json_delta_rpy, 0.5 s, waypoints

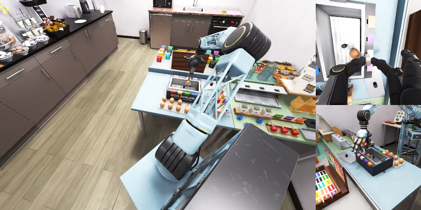R 504 -678 946, 19 -4 -98, 57 -81 14, 10, tips 0 -18 176, 30 98 175, 0 15 178, -30 94 176. Camera -2 153 1584, 48 -41 -77, -65 -76 0

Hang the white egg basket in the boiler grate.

{"arm": {"position": {"x": -0.2, "y": -1.8, "z": -7.2}, "rotation": {"roll": 0.3, "pitch": 0.3, "yaw": 0.0}, "grip": 0.00, "thumb": {"thumb_x": 0.0, "thumb_y": 11.4, "thumb_z": -4.6}, "index": {"index_x": 0.0, "index_y": 0.6, "index_z": -0.2}, "middle": {"middle_x": 0.0, "middle_y": -18.0, "middle_z": -7.7}}}
